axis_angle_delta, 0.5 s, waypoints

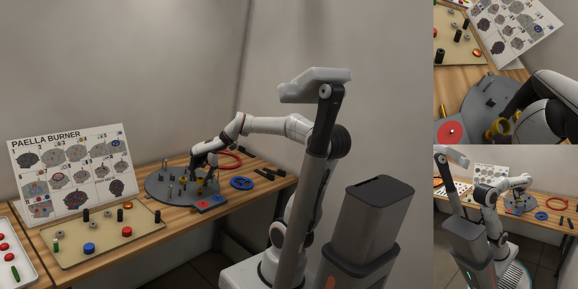R 496 83 94, 0 1 -100, 71 71 1, 14, tips 21 41 176, 22 89 178, 9 64 89, -15 61 79, -31 60 72. Base. Camera -480 796 760, 72 -57 -39, -58 -81 12

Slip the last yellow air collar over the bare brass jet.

position: 0.0 -0.2 -1.1; rotation: -0.99 0.06 -0.16 0.6; gripper: 0.0; thumb: 0.2 2.2 -0.7; index: 0.3 -2.3 -0.7; middle: 0.0 0.0 0.0; ring: 0.0 0.0 0.0; little: 0.1 0.0 0.0
base: 0.0 0.0 0.0
